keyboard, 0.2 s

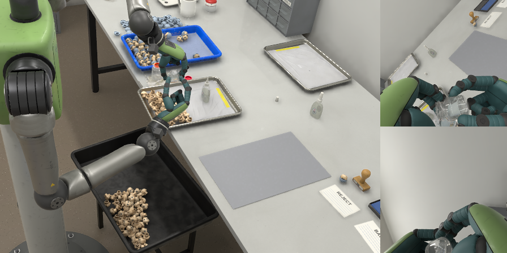R 28 911 1270, -16 -70 69, 97 2 24, 24, tips 15 26 125, 24 65 125, 6 65 126, -10 43 56, -22 42 51. L 19 919 1305, -1 100 3, -97 0 -24, 27, tips 15 -25 125, 23 -68 125, 6 -67 125, -10 -41 60, -22 -40 55. Camera 1233, 5 65 75, 100 -8 0

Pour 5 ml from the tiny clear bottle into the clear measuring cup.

R> i5 j1 x15 L> a1 f1 w3 k1 l1 x15
